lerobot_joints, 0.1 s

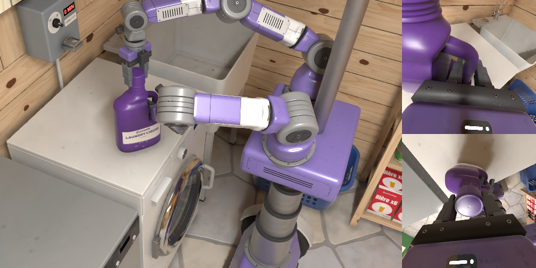R joints -20 68 24 46 -40 83 -121, 557 88 292, 0 0 -100, -30 -95 0, 57. L joints 31 62 26 120 147 40 -41, 523 29 155, 71 -59 -39, -64 -77 0, 28. Torso joints 373. Camera -48 1140 1206, 24 -68 -69, -92 -39 7
{"right_j1.pos": -19.5, "right_j2.pos": 68.1, "right_j3.pos": 24.3, "right_j4.pos": 45.9, "right_j5.pos": -40.0, "right_j6.pos": 82.5, "right_j7.pos": -120.6, "right_grip.pos": 61, "left_j1.pos": 30.6, "left_j2.pos": 62.3, "left_j3.pos": 25.6, "left_j4.pos": 120.2, "left_j5.pos": 146.6, "left_j6.pos": 40.5, "left_j7.pos": -41.3, "left_grip.pos": 30, "t1.pos": 372.8}

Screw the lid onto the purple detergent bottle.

{"right_j1.pos": -19.1, "right_j2.pos": 68.4, "right_j3.pos": 24.2, "right_j4.pos": 46.9, "right_j5.pos": -40.2, "right_j6.pos": 81.3, "right_j7.pos": -120.3, "right_grip.pos": 51, "left_j1.pos": 30.5, "left_j2.pos": 62.5, "left_j3.pos": 25.6, "left_j4.pos": 120.1, "left_j5.pos": 146.4, "left_j6.pos": 40.2, "left_j7.pos": -41.3, "left_grip.pos": 0, "t1.pos": 372.8}
